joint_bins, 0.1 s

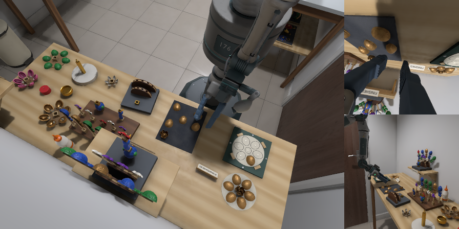R joints -14 51 135 16 -56 8, 554 70 58, 77 -5 -64, 14 99 8, 36. Torso joints 244. Base. Camera 872 79 699, -40 -20 -89, -49 87 3

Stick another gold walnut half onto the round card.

136 128 130 130 127 128 101 128 128 128 128
